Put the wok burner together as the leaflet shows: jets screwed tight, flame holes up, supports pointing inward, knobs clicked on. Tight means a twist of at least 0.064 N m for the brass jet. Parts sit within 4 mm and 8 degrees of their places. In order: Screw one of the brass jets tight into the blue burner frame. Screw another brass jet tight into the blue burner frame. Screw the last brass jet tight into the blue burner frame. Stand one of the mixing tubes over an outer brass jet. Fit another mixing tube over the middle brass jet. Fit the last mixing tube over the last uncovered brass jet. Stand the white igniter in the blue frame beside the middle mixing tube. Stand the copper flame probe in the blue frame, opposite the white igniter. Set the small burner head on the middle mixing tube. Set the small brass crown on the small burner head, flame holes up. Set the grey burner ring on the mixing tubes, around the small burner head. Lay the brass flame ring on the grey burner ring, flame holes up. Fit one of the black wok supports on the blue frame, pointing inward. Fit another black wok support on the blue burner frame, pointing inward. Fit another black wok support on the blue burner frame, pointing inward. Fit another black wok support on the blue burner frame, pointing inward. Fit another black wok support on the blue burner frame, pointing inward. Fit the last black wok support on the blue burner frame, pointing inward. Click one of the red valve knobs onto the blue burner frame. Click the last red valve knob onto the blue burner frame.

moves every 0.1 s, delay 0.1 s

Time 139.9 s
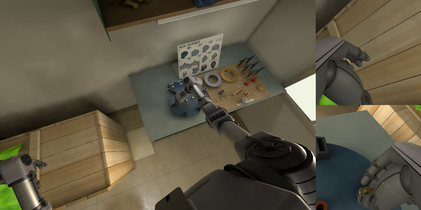C569 R548721340499600501424500435013t515533625i522561625m505560625r489540566l473538559e572639286 L357664221509581443555448435096t515512623i526395624m505394625r484394622l460398603e413633172

R498498499499478499500t500499500i500496500m500495500
Ri500495500m500495500
Ri500495500m500495500
Rm500501500
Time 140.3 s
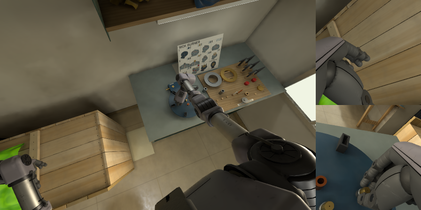C569 R547721339499600500455500411009t515532625i521557625m505555625r489540566l473538559e560633295 L357664221509581443555448435096t515512623i526395624m505394625r484394622l460398603e413633172

Rt501509498i500498499m500499499r500500499
Rt501515496i500496498m500496498r500500497l500500498
Rt501516495i500495497m500494497
R500500500t501512497m500495498r500500497l500500497
